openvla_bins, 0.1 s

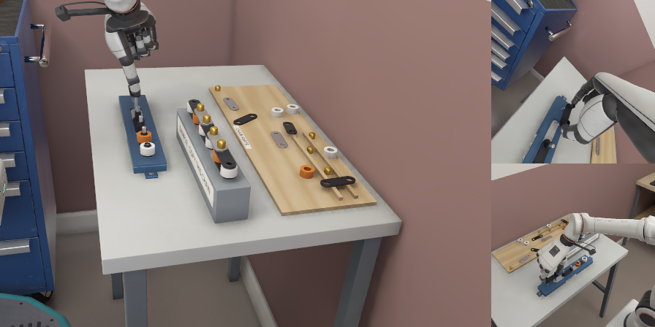R -256 -191 1177, 13 83 54, -27 -50 82, 38, tips 21 26 177, 22 107 178, 9 64 89, -15 61 79, -31 60 72. Base. Camera 1392, 8 -86 -51

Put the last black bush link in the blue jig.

128 129 129 128 128 128 42 128 128 128 128 128 128 128 128 128 128 128 128 128 128 128 128 128 128
